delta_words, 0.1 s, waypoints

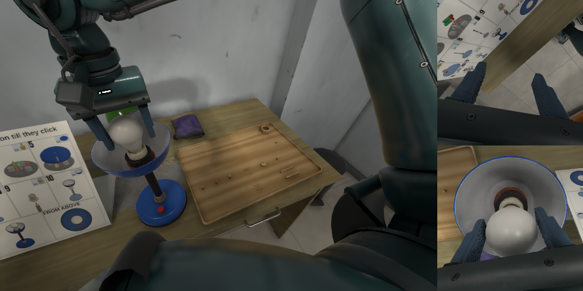R -173 220 246, 0 100 1, -89 0 -46, 66. L -465 199 111, -1 100 1, 80 1 -60, 64. Base. Head -22 45. Camera 500, 0 71 71, 100 0 0

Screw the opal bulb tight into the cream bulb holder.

R right 0 ccw 28 L down 1 B500500500 E501500
